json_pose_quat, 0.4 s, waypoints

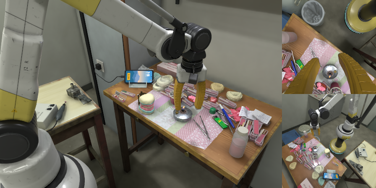R 267 -478 162, -1 0 -100, -8 100 0, 53. Camera -336 -349 649, 82 5 -57, 3 -100 -5
{"arm": {"position": [0.267, -0.478, 0.162], "rotation": [0.004, 0.039, -0.999, -0.001], "gripper": 0.053}}

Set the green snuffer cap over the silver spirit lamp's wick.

{"arm": {"position": [0.369, -0.574, 0.113], "rotation": [0.000, 0.066, -0.998, 0.001], "gripper": 0.036}}
